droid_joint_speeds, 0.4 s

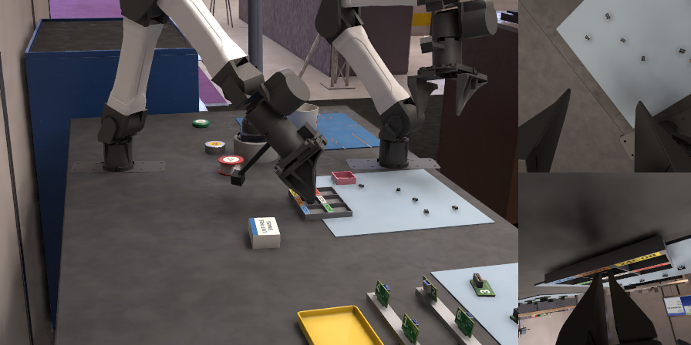R joints 54 18 117 3 76 -15, 301 80 15, 19 67 -72, -96 27 -1, 9. L joints -46 -44 128 81 75 93, 216 338 159, 35 0 -93, -63 -74 -24, 75. Camera 1500 -99 502, -94 7 -34, 7 100 1

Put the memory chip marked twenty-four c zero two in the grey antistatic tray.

[0.00, 0.00, 0.00, 0.00, 0.00, 0.00, 0.68, 0.00, 0.00, 0.00, 0.00, 0.00, 0.00, 0.00]
